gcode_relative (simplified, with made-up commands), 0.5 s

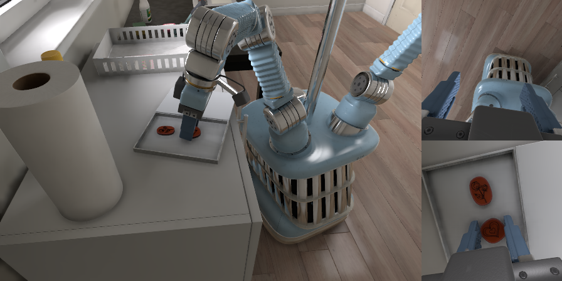R 219 -603 878, -15 -21 -97, -80 59 0, 37. L 424 202 899, 0 0 -100, 0 -100 0, 94. Camera 681 -739 1275, -68 28 -68, 39 92 -2

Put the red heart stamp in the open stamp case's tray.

T1 G91 G1 X-0.8 Y-0.1 Z0.0 A0.0 B0.0 C0.0 S48.3
